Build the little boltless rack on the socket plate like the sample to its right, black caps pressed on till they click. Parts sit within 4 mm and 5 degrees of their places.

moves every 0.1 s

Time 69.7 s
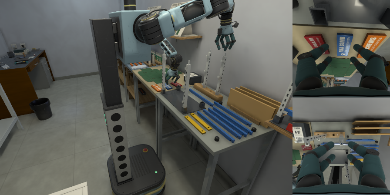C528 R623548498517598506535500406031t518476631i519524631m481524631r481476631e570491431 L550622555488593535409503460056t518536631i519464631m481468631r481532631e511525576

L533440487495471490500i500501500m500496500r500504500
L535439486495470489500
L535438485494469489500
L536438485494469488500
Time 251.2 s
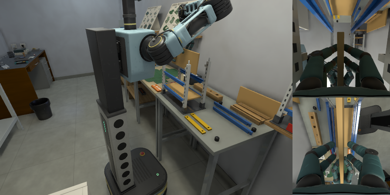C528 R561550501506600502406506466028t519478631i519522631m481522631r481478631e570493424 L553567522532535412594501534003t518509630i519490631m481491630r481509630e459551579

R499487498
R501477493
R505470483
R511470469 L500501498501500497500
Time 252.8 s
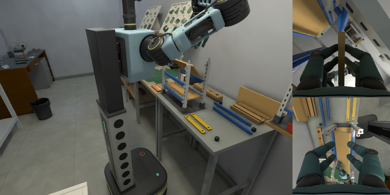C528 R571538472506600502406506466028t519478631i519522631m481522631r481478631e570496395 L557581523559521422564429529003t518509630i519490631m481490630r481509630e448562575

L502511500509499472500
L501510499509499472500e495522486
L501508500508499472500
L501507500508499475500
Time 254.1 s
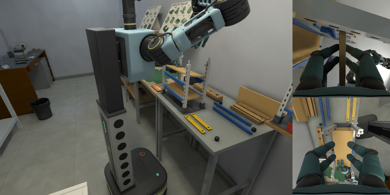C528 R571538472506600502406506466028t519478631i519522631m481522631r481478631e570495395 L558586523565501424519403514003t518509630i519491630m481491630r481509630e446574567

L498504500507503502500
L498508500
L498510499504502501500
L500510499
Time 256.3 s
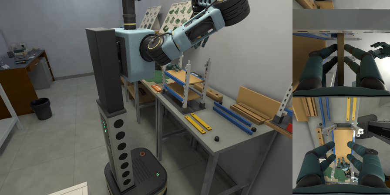C528 R571538472506600502406506466028t519478631i519522631m481522631r481478631e570495395 L558593524564500423499400500012t518514630i519486631m481486631r481514631e447579563

Li500487500m500487500
Li500492500m500491500r500508500
Lm500497500
Lt500500501
L498500500
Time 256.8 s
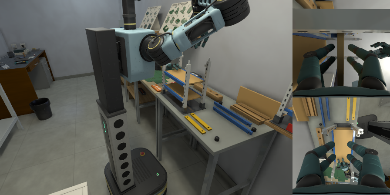C528 R571538472506600502406506466028t519478631i519522631m481522631r481478631e570495395 L558593524564500423499400500031t518523631i519476631m481477631r481523631e447579563

L494499507
L489499515
L483499525
L479500532
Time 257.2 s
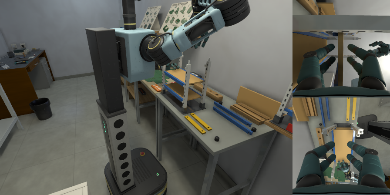C528 R571538472506600502406506466028t519478631i519522631m481522631r481478631e570495395 L554593529564500423500400499030t518523631i519476631m481477631r481523631e445578564

L476500535
L476499535
L479498531
L483499526
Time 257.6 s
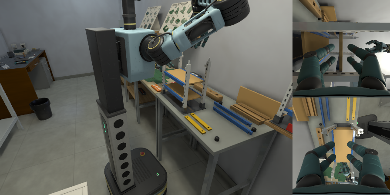C528 R571538472506600502406506466028t519478631i519522631m481522631r481478631e570495395 L547593541564500424500400499030t518523631i519476631m481477631r481523631e439574566

L489499516
hold
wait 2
L499500499
hold
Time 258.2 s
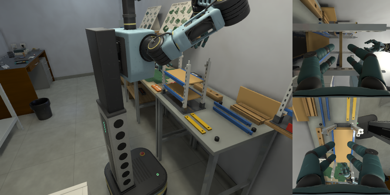C528 R571538472506600502406506466028t519478631i519522631m481522631r481478631e570495395 L545593544564500423499400500030t518523631i519476631m481477631r481523631e438573566

B501503502
B503513507
B505527514
B507539521
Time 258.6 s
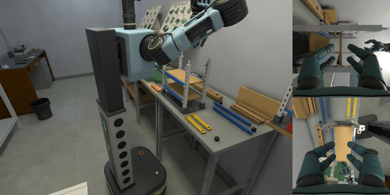C528 R570538478505600503407506464028t519478631i519522631m481522631r481478631e569495403 L542593549566501425500400499030t518523631i519476631m481477631r481523631e434573571

B509548526
B509554529
B509555530
B509552529
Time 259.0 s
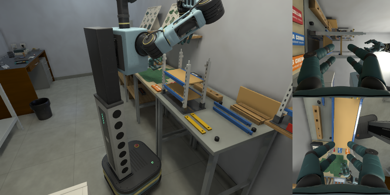C528 R560538507506600503410506457028t519478631i519522631m481522631r481478631e565495433 L526593575571500430500400500030t518523631i519476631m481477631r481523631e415573589

B508545525
B506535519
B504522512
B502509505
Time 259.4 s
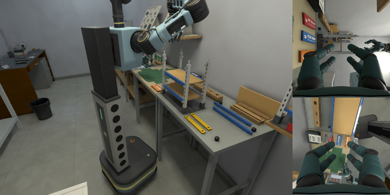C528 R548538532506600503413506450028t519478631i519522631m481522631r481478631e560496454 L510593598576500435499400500030t518523631i519476631m481477631r481523631e401573601

hold
hold
hold
hold
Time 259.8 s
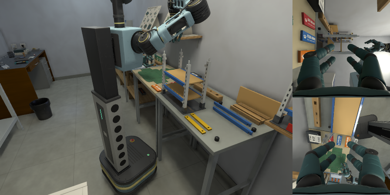C528 R549538530505600504413506450028t519478631i519522631m481522631r481478631e560495455 L510593596576500435500400499030t518523631i519476631m481477631r481523631e401573601

hold
hold
hold
hold
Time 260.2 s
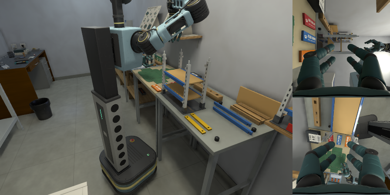C528 R548538531505600503413506450028t519478631i519522631m481522631r481478631e560495455 L510593597576500435499400500030t518523631i519476631m481477631r481523631e401573601

R508504498500497501500t500498500i500502500m500502500r500497500
R518508500500493501500
R533514501500487503500
R545520501501483503500
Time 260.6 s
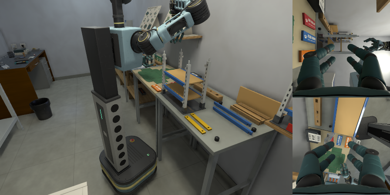C528 R553540531504600503417505444031t519476631i519524631m481524631r481476631e562498454 L510593597576500435499400499030t518523631i519476631m481477631r481523631e401573601

R553525500501479504500
R556530500501476504500
R554536502501474504500
R549543504501473505500
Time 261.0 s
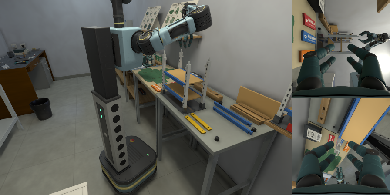C528 R571550532496600504434501425032t519476631i519524631m481524631r481475631e566506454 L510593597576500435500400499030t518523631i519476631m481477631r481523631e401573601

R540551506501472505500
R530557507501472505500e508523515
R519562508502473504500
R509564509502474504500
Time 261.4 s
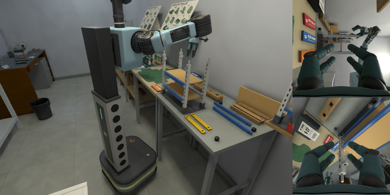C528 R583568534488599503461498408032t519476631i519524631m481524631r481475631e569514459 L510593597576500435500400499030t518523631i519476631m481477631r481523631e401573601

R502565509501475504500
R498566510501475504500
R496566511501475504500
R495566511502475504500
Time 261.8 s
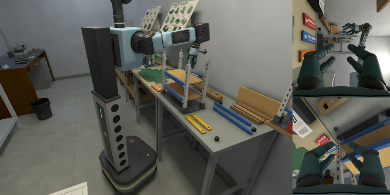C528 R583590538483598499489497401032t519476631i519524631m481524631r481475631e570524466 L510593597576500435500400499030t518523631i519476631m481477631r481523631e401573601

R495566511502476505500
R495566510502476505500
R495564510501477504500e493532534
R495559510501478503500
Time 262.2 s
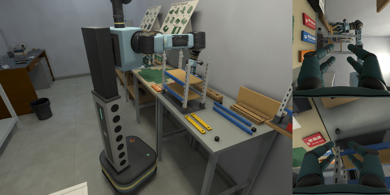C528 R582612541477597494517498401032t519476631i519524631m481524631r481475631e570535475 L510593597576500435500400499030t518523631i519476631m481477631r481523631e401573601

R495548508501482502500
R496536506501487502500
R497521503501492501500
R498510501
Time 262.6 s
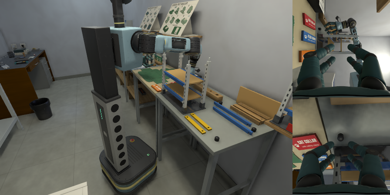C528 R581625544475596491534499406032t519476631i519524631m481524631r481475631e567542483 L510593597576500435500400499030t518523631i519476631m481477631r481523631e401573601

hold
hold
hold
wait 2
R497508497
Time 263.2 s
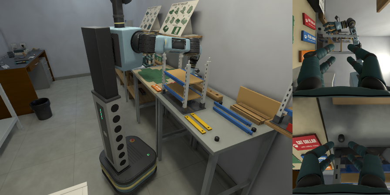C528 R580626544476597491535500406032t519476631i519524631m481524631r481475631e566543484 L510593597576500435499400499030t518523631i519476631m481477631r481523631e401573601

R494516496
R493522496
R493522496
R494520497
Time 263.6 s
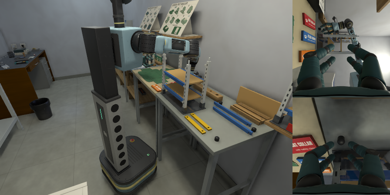C528 R579632543476597491535500406032t519476631i519524631m481524631r481475631e566546484 L510593597576500435499400499030t518523631i519476631m481477631r481523631e401573601

R495516497
R496511498
hold
hold
